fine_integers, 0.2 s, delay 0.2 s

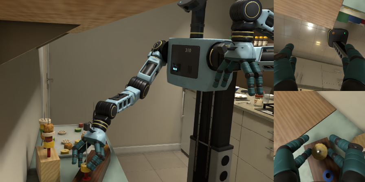R 627 106 109, 53 36 -77, 57 -82 0, 45, tips 19 -31 131, 19 30 131, -19 25 130, -19 -25 130. L 272 435 427, 0 0 -100, 0 -100 0, 112, tips 19 66 131, 19 -66 131, -19 -66 131, -19 66 131. Base. Camera 937 972 548, -50 -85 -18, -86 50 4
62738,10633,10934,-26494,-8364,-9609,4500,1858,-3071,13108,1857,3049,13114,-1857,2546,12982,-1857,-2472,12975,27194,43465,42719,31387,-11,-14,11170,1858,6611,13104,1857,-6613,13102,-1857,-6613,13102,-1857,6614,13101,0,0,0

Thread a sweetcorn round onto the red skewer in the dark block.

60582,8516,12836,-26679,-8044,-9656,4543,1858,-3090,13107,1857,3085,13111,-1857,2658,12977,-1857,-2790,13042,27190,43466,42722,31394,-11,-10,11170,1858,6611,13104,1857,-6614,13101,-1857,-6613,13101,-1857,6615,13100,5,-3,2
